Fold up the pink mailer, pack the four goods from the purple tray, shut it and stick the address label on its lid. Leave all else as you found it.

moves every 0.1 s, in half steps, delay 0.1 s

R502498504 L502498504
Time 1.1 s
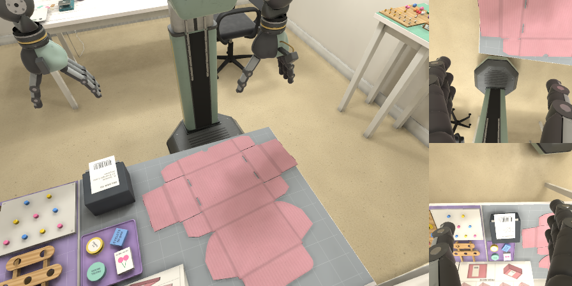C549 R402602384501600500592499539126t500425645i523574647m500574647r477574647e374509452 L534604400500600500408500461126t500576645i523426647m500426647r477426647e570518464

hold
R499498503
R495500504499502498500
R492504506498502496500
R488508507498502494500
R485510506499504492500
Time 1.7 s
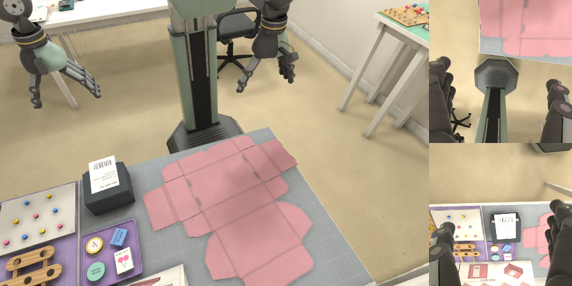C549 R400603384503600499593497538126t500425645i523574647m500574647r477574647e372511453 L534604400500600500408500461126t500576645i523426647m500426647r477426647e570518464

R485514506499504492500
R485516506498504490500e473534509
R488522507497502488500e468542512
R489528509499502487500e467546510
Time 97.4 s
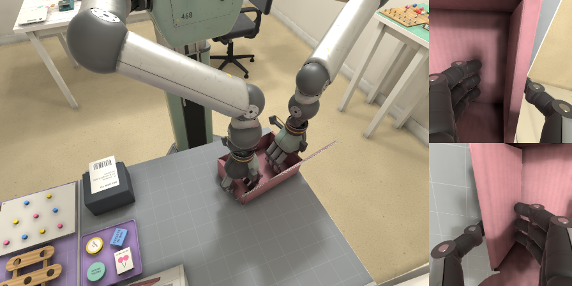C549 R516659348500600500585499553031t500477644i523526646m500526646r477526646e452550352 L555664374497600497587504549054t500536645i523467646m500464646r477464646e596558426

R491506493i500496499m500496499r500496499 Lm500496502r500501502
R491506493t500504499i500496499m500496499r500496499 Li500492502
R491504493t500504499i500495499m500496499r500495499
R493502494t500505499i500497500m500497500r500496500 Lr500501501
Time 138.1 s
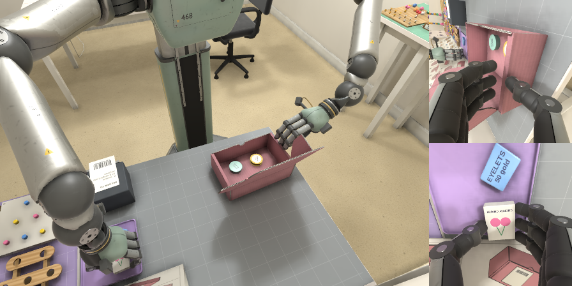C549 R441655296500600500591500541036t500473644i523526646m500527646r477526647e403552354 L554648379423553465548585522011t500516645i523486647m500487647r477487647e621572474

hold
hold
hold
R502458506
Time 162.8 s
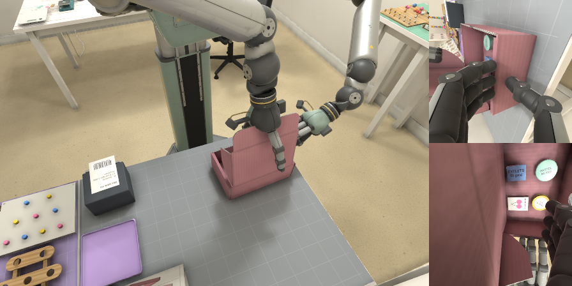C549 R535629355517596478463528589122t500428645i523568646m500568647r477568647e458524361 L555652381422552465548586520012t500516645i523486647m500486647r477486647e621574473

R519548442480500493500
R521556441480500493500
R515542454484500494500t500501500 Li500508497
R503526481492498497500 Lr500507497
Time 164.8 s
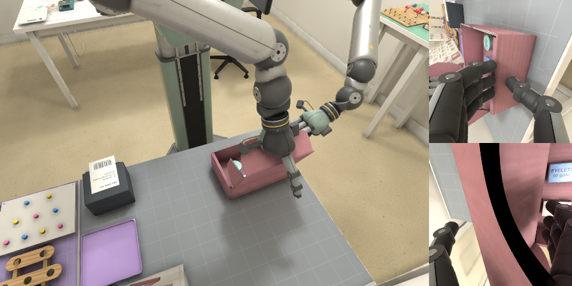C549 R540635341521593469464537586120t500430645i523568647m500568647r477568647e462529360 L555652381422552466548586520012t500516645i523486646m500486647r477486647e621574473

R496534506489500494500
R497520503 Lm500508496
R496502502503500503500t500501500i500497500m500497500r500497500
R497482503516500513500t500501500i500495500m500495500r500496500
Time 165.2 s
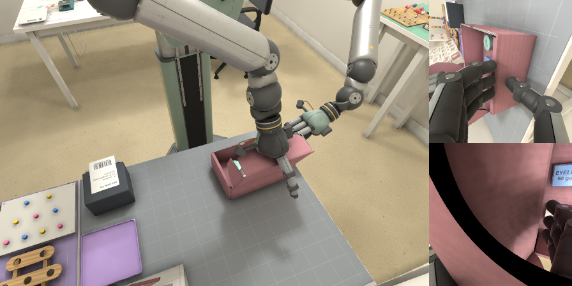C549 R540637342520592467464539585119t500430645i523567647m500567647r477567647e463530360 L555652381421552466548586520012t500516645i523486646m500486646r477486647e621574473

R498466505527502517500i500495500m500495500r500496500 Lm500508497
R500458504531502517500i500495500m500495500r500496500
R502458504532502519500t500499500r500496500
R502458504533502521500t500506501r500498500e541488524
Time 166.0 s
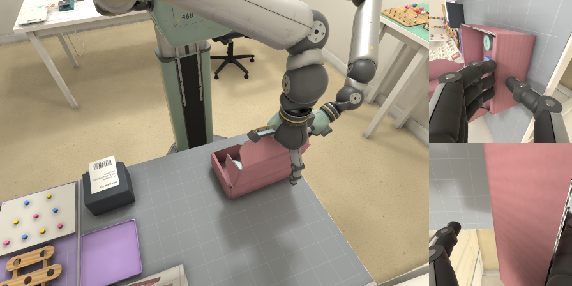C549 R539621352496599511461488591103t500437645i523557647m500557647r477558647e472525367 L555652381421552466548586520012t500516645i523486647m500486646r477486647e621574473

R488472557526500511500t500511499i500495500m500495500r500495500 Lr500508497
R488476559524500511500t500509500i500495500m500495500r500495500
R489482561524500511500t500507500i500495500m500495500r500495500
R487488562524500511500t500501500i500496500m500496500r500495500
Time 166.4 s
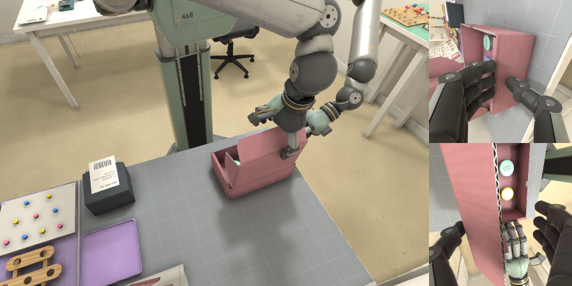C549 R537616363489596527463471588090t500445645i523553646m500553647r477554647e475524369 L555652381421552466548586520012t500516645i523486647m500486646r477486647e621574473

R484498559526500511500t500496500i500496500m500496500r500495500
R480508556526500511500t500502500r500498500 Lm500508498
R482514549524500509500e512516502
R483516538516500506500t500508500i500496500m500496500r500497500
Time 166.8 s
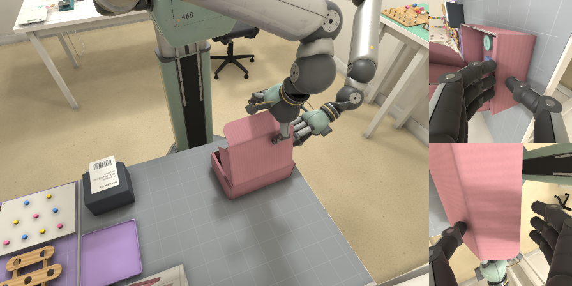C549 R534617375482588543466453582088t500444645i523549646m500549647r477550647e477527369 L555652381421552466548586520012t500516645i523486647m500486646r477486647e621574473

R487518525509500505500i500496500
R488520523505500502500t500508501r500497500
R490522522
R494512511t500508501i500496500m500496500r500496500
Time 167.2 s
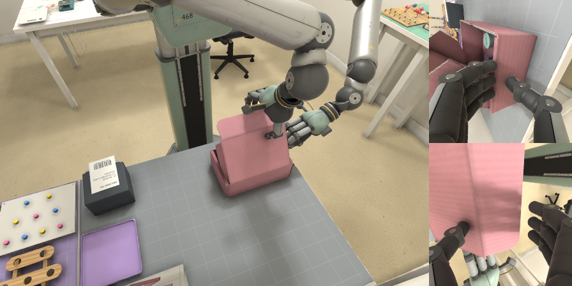C549 R531621380480586546467450580080t500448645i523546646m500546647r477547647e476530367 L555652381421552466548586520012t500516645i523486647m500486647r477486647e621574473

R497506503t500508500i500496500m500496500r500496500
R498506501t500509500i500495500m500495500r500495500
R497504499499500498500t500510500i500495500m500495500r500495500
R497504499t500510500i500495500m500494500r500494500
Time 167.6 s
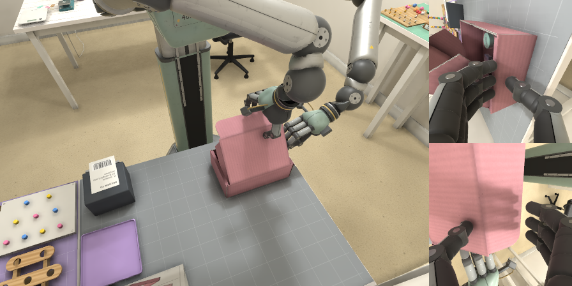C549 R532622380481587546467450580069t500454645i523540646m500541647r477542647e475530366 L555652381421552466548586520012t500516645i523486647m500486647r477486647e621574473

R497502499497500499500t500511499i500494500m500494500r500494500
R499504498t500512499i500493500m500493500r500493500
Rt500513498i500492499m500492499r500492499
Rt500513498i500491499m500491499r500491499 Li500507498
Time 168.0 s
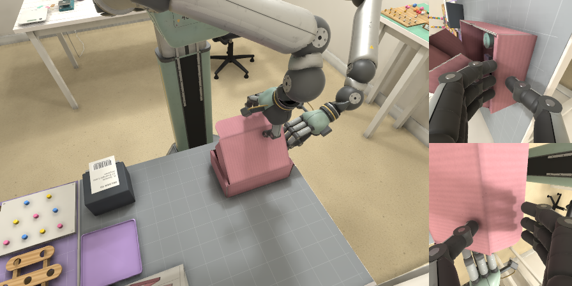C549 R532622379481587545467451581054t500462645i523534646m500534646r477535646e475531366 L555652381421552466548586520012t500516645i523486647m500486647r477486647e621574473

R496500502499500498500t500514498i500491499m500491499r500491499
Rt500500501i500502501m500502501r500501501
Rr500503501
Rt500494502
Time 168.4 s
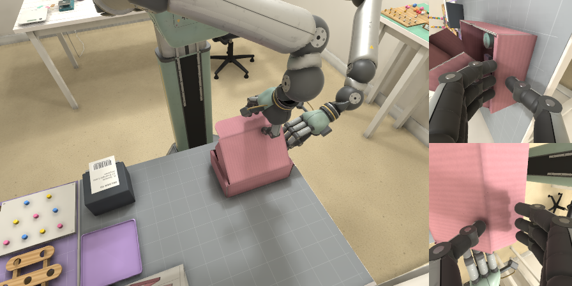C549 R532622380482588545466452581046t500468644i523532647m500532647r477532647e475530366 L555652381422552466548586520012t500516645i523486647m500486647r477486647e621574473

Rt500495501 Lm500507497
R496502502495500498500t500496501
R492502508482502494500t500496501
R490502513472504490500
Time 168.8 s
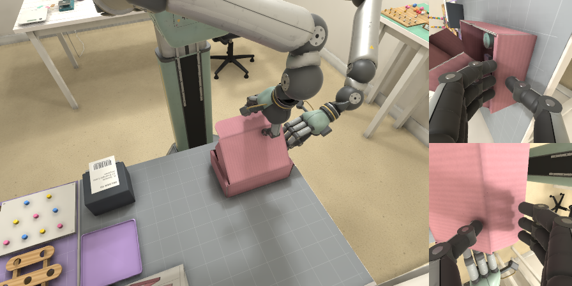C549 R531623380485592537466460585051t500464646i523533647m500533647r477533647e472530365 L555652381421552466548586520012t500516645i523486647m500486646r477486647e621574473

R490502513466506486500t500498500
R492504512466504486500 Lm500507498
R494508511469502487500t500501500
R495512513466500486500t500501500i500499500m500499500r500499500
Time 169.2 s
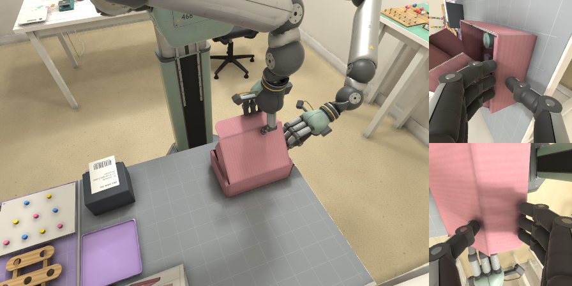C549 R530624382494599516465483592054t500462646i523533647m500533647r477533647e465527362 L555652381422552466548586520012t500516645i523486647m500486646r477486647e621574473

R495514513466500486500t500506499i500497500m500497500r500497500
R494512511467500488500t500507498i500497499m500497499
R494512511469500487500i500497499m500497499
R494514511467500488500t500506499i500497500m500497500r500497500e526484519 Li500506498
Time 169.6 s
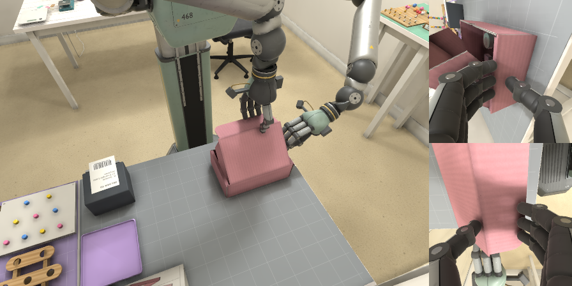C549 R530627384504599488465513593047t500466644i523530646m500530646r477531647e466524364 L555652381421552466548586520012t500516645i523486647m500486646r477486647e621574473

R493514514467500488500t500505499m500497500r500496499e538486527
R493514514466500486500t500504500i500498500m500498500e544490531
R494516511466500486500t500503500e552494536
R494516507467500488500t500502500r500499500e562494548
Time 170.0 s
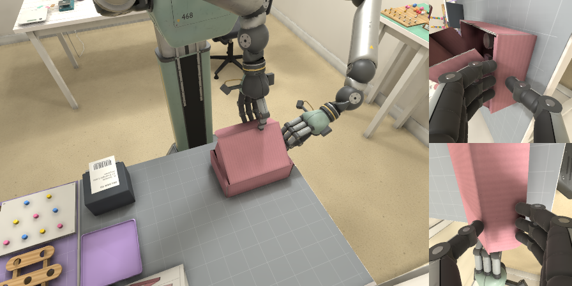C549 R529631386513592463468539586042t500468644i523528646m500528646r477528646e475521371 L555652381422552466548586520012t500516645i523486647m500486646r477486647e621574473

R497518503467500488500t500501500e571496559
R498518501469498487500e569502560
R500518496474498489500
R503518486t500500501
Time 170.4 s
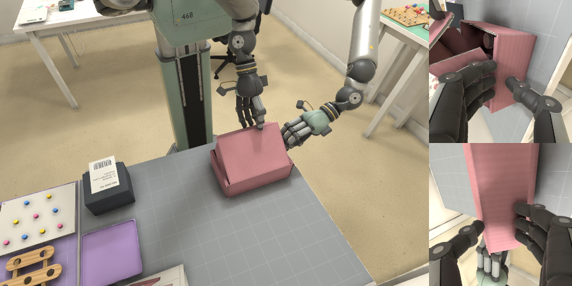C549 R529634386520582446471557577043t500468644i523529646m500528646r477528646e489521383 L555652381422552466548586520012t500516645i523486647m500486647r477486647e621574472

R508516473508502503500
R509514466524502509500
R507512466531500511500
R507510471533500512500
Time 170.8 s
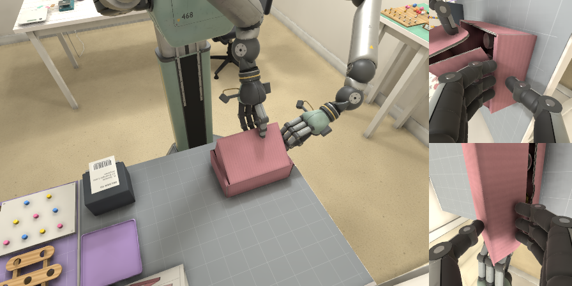C549 R531637381516589457469546583043t500468645i523529646m500528646r477528646e481524374 L555652381422552466548586520012t500516645i523486647m500486647r477486647e621574472

R506508473534500514500
R506506478529500512500
hold
hold
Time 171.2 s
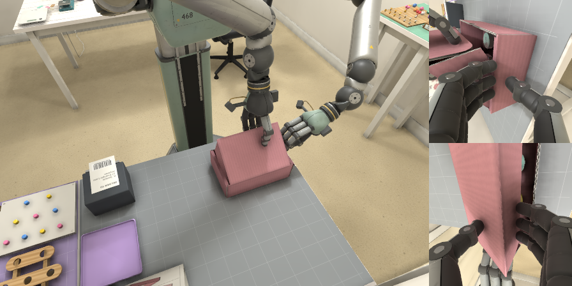C549 R532638378509596474466527590044t500468645i523529646m500529646r477529646e473526367 L555652381422552466548586520012t500516645i523486647m500486647r477486647e621574473

R499502498502500499500
hold
R497508499
R495522504497500499500
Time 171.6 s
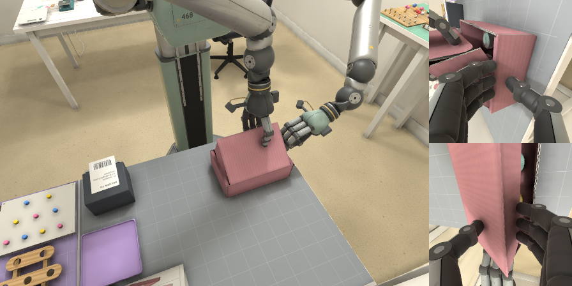C549 R532638378509596474467527590044t500468645i523529646m500529646r477529646e473526367 L555652381422552466548586520012t500516645i523486647m500486647r477486647e621574472

R492532512
R491530519507498501500e508518499
R488522523518500507500
R487512525529500512500
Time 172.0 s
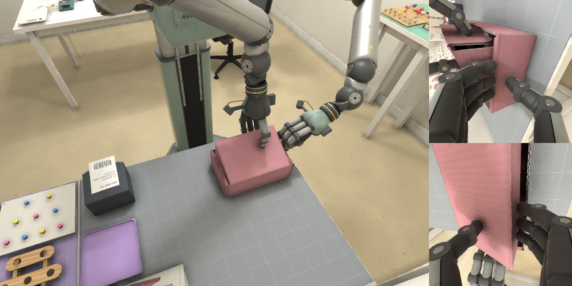C549 R531644382508597477466524591047t500464646i523530646m500530646r477529646e475529367 L555652381422552466548586520012t500516645i523486647m500486647r477486647e621574473

R488506523536500513500
R492502517538500512500t500502499i500504500m500504500r500504500 Lm500507498
R495502509535500511500t500501499r500505500
R497506508536500513500
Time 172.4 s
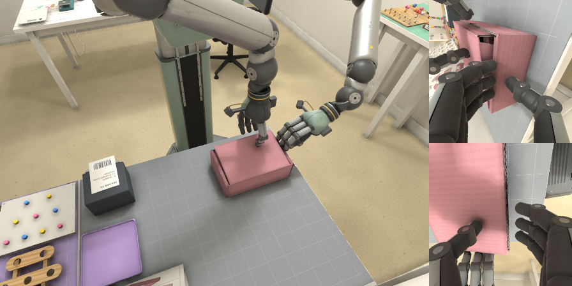C549 R529644385499600502465498594048t500465645i523530646m500531646r477530646e470533362 L555652381422552466548586520012t500516645i523486647m500486647r477486647e621574473

R498512505533500512500
R497516503526500511500
R496516502518500507500
hold
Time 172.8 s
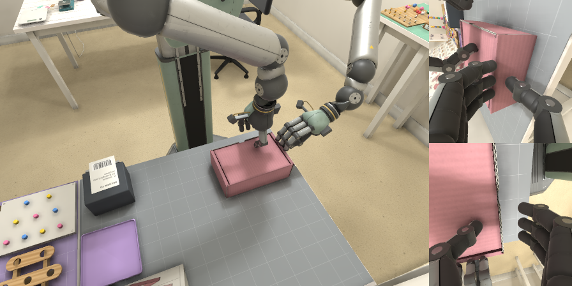C549 R529646386492597521467477591049t500466644i523532646m500532646r477533646e470538361 L555652381422552466548586520012t500516645i523486647m500486647r477486647e621574473

Li500506498
hold
hold
R496478500t500499501
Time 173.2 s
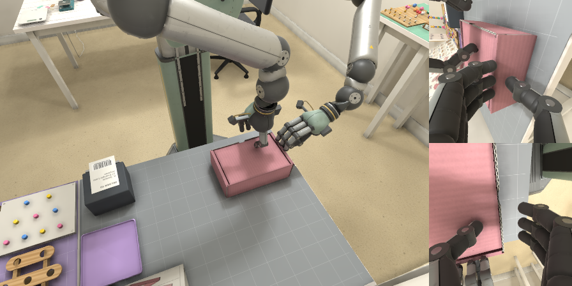C549 R529646386492597521467477592049t500466644i523532646m500532646r477533646e470539361 L555652381422552466548586520012t500516645i523486647m500486647r477486647e621574473

R494450492503498501500t500500501i500499500m500499500r500499500 L499508503
R482446468491500495500t500504500i500495500m500495500r500495500e470454500 L499480503503500497500
R462466451479500492500t500508500i500492500m500492500r500492500 L502452499502502495500t500502500i500504498m500505498r500506497
R449482441472500490500t500511500i500490500m500490500r500489500 L511446489497508488500t500505500i500494500m500495500r500495500
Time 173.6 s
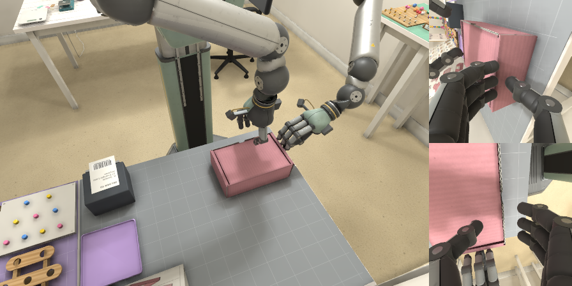C549 R525638380494599515466484593043t500468645i523529646m500529646r477529646e463531360 L556648381422553467549585520007t500516645i523491645m500491645r477492644e621572474

R441488434469500487500t500504500i500499500m500499500r500499500 L522462484494516481500t500506500i500490501m500489501r500489502
R440492430466500486500t500512497i500495499m500495499r500495499 L530478479494522476500i500490502r500489503
R440492430467500488500t500501500i500499500m500499500r500499500e440476493 L535484474493526475500m500493501r500492502
R442494429467500488500t500501500i500499500m500499500r500499500e444478496 L537488474493526475500
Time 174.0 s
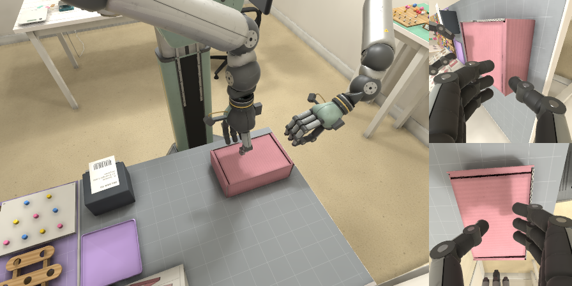C549 R513636365504599491465510593028t500477644i523523646m500523646r477523646e449525358 L562642376427564475564576508022t500521645i523481646m500481646r477481647e620564466

R442494429464500487500t500507498i500496499m500496499r500496499 L539488475493526473500r500498500
R441494434467500488500t500499501i500500501m500500501r500500501e434508487 L535488476493526473500
R440494432467500488500t500501500e428526483 L535486476491526473500
R439496433467498488500t500509497i500495499m500495499r500495499e419538483 L535488474491524473500
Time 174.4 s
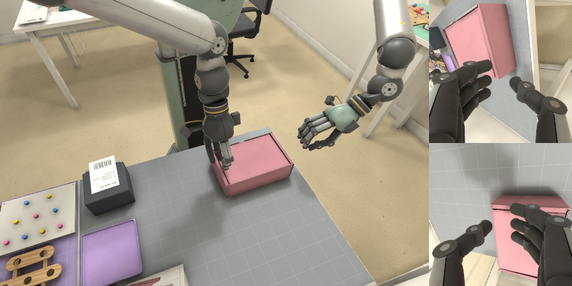C549 R501635349513593466468536587027t500478644i523523646m500523646r477523646e434525356 L571640371437576484577563490024t500522645i523480647m500480646r477480647e617554455

R440496436466498486500t500499501i500499500m500499500r500499500e413548485 L535488474493524473500
R443496448466496486500t500503499i500497499m500497499r500497499e406560488 L535488476493526473500
R443496457466494486500t500495502i500501501m500501501r500501501e394572495 L535488476493526473500
R446498471467492484500e381580507 L536488478493524473500
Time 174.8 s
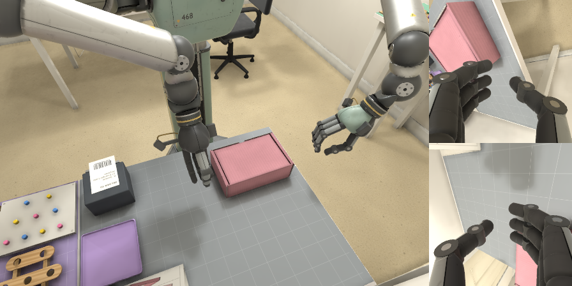C549 R489634336523581445470559575022t500481643i523520646m500520646r477520646e413537354 L579638366450586490584546471024t500522645i523480647m500480646r477479647e611546446

R449498483469492483500e371580524 L536486478491524473500
R457498490475492487500e379566538 L529490481492522477500
R466500497480492489500e387556550 L522492486495516483500
R473500498483492490500e388560563 L521494489496514484500
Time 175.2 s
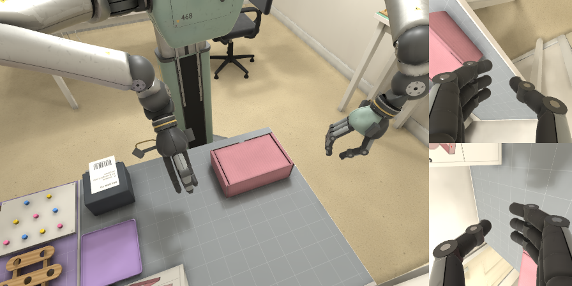C549 R480633333534566433473575560025t500478645i523521647m500521647r477521647e387551361 L586636361463593492585530456024t500522645i523480647m500480646r477479647e605540439

R476500499485494491500e400560567 L521494489496514484500e482496479
R476496499485494491500e421552564 L519494488496514484500e488504481
R477496497483494492500 L518496490496512486500e488506483
R478496494483494492500 L518494490497512488500
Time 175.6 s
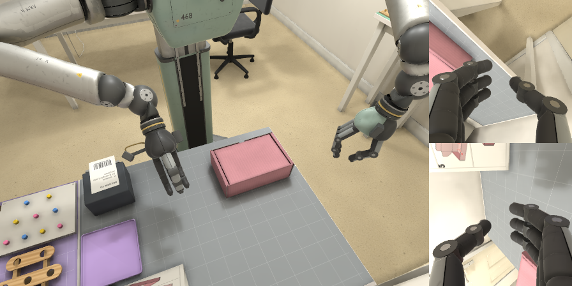C549 R474633332540555427476583550026t500478645i523521647m500521647r477521647e370562374 L591635358474596492582518446024t500522645i523480647m500480646r477479647e603539436

R473496492480492489500 L521492489496514486500
R461496490475490487500e468532538 L530492483493518479500e483496481
R450496489470488485500e469528539 L535490481492522475500e485504480
R448496490466488482500e477520532 L535488481491526473500e485504480
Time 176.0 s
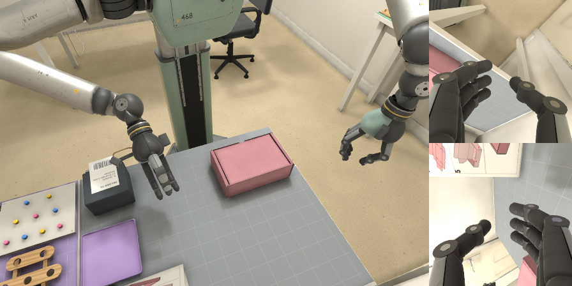C549 R465633329550537422481593532026t500478645i523521647m500521647r477521647e363567383 L598633354488599490575503434024t500522645i523480647m500480646r477479647e600538433

R459494491470490485500e486514519 L536488478491526473500e483498481
R481496497483494492500e496508506 L537490480493524475500e485498485
L539492479493524473500e488502488
R503498501 L537492480491524473500e494506492
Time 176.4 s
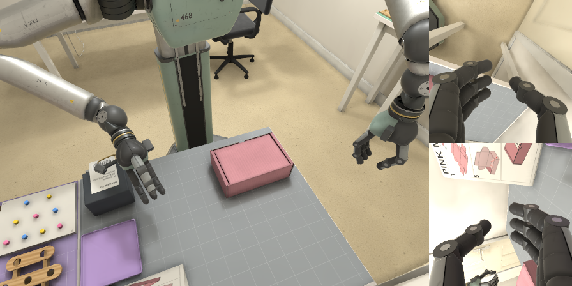C549 R461632328555526420485596522026t500478645i523521647m500521647r477521647e361569386 L606631348505599485560485421024t500522645i523480647m500480646r477479647e597537431

L532492484493522479500e498508496
L517492495495512489500
L504496500
hold
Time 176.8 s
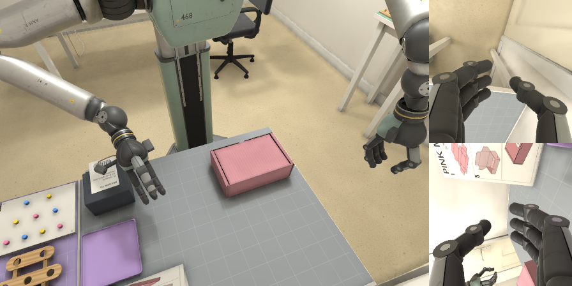C549 R461632328554526420485597522026t500478645i523521647m500521647r477521647e361569386 L610630346511598482552479417024t500522645i523480647m500480646r477479647e598538431

hold
hold
R502498504
R502496504 L500500504
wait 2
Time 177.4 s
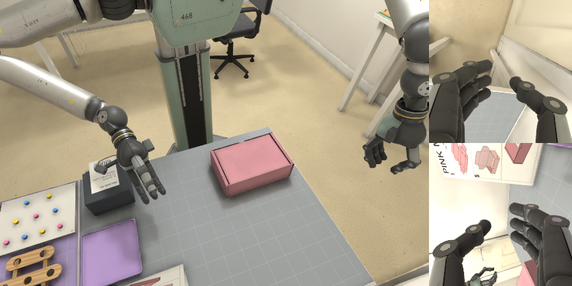C549 R461632328555526420485596522026t500478645i523521647m500521647r477521647e361569386 L610631346511598482552479417024t500522645i523480647m500480646r477479647e598538431

hold
L502500504 B498500499
B489499494
L500498504 B476498486
R496494510 L495492509499500498500 B462497479
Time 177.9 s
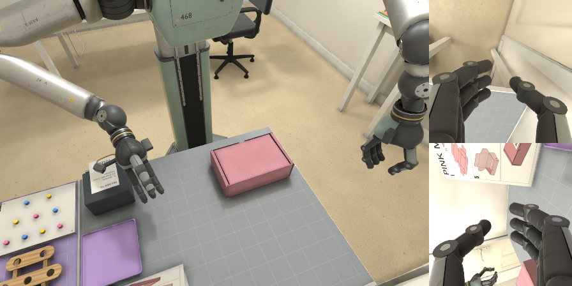C549 R456632331553527419485596522026t500478645i523521647m500521647r477521647e356569393 L606632347510598482551480416024t500522645i523480647m500480646r477479647e595538433

B450496473
B442495468
B439496465
B440496466
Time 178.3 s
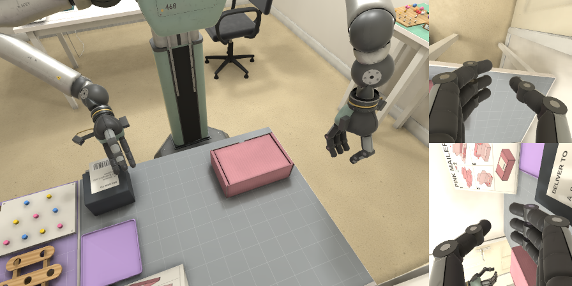C549 R426631360544526414488597523026t500478645i523521647m500521647r477521647e337569424 L576630359509598480542478412024t500522645i523480647m500480646r477479647e579538443

B443496467
B450496472
B462497478
B474498485
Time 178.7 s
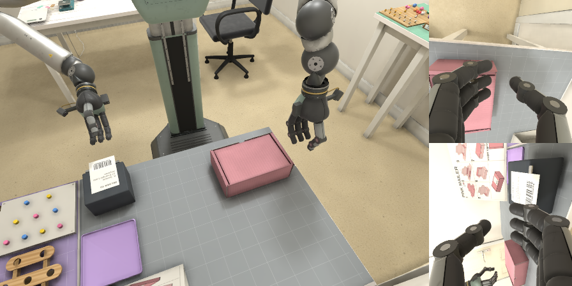C549 R407631381538526411490597524026t500478645i523521647m500521647r477521647e322569455 L557630369508598480534478409024t500522645i523480647m500480646r477479647e563538452

B488499492
hold
hold
hold
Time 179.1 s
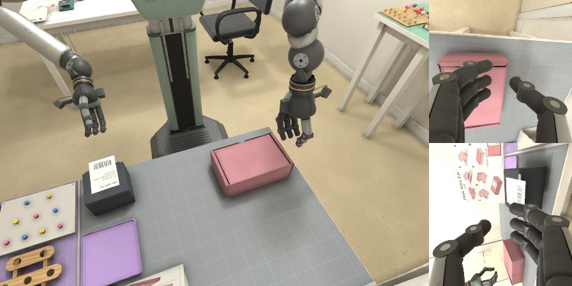C549 R407632381537527411490596525026t500478645i523521647m500521647r477521647e320569459 L556632368507598480534479408024t500522645i523480647m500480646r477479647e561538453

hold
hold
hold
hold
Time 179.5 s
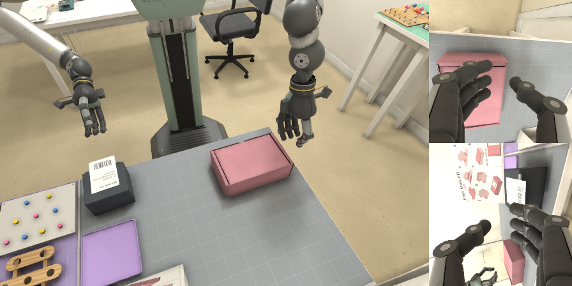C549 R406631383537526411490597524026t500478645i523521647m500521647r477521647e320569460 L555630369508598480534479408024t500522645i523480647m500480646r477479647e562538454

L502502499
hold
R501500502
R502514495
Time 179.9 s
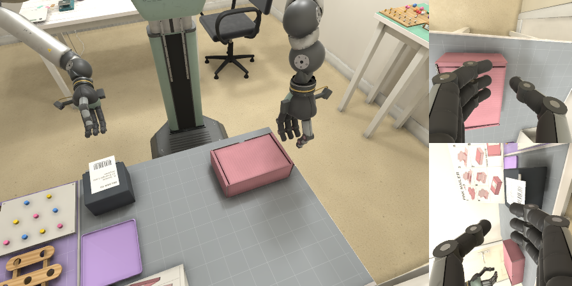C549 R406632382537526411490596524026t500478645i523521647m500521647r477521647e320569460 L555631369508598480534479408024t500522645i523480647m500480646r477479647e562538454

R504536483e516526476
R505550476e521536472
R505554476
R506544473
